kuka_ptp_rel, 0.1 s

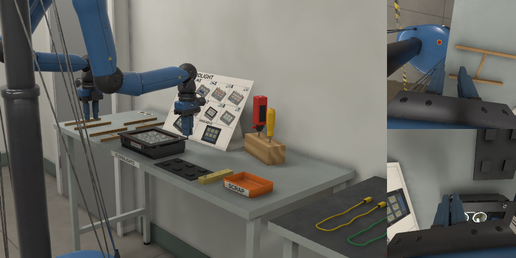R joints -13 4 91 -1 -95 -101, 454 -131 90, 1 -1 -100, -92 -40 0, 8. L joints 8 -43 127 0 -84 -83, 170 230 98, 0 1 -100, 97 25 0, 28. Torso joints 816. Base. Camera -240 -1707 557, 40 88 -26, 91 -41 0

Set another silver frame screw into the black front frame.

R: PTP_REL {A1 -2.86, A2 1.66, A3 -1.67, A4 0.33, A5 -0.18, A6 2.68}
R: GRIP(0.0)
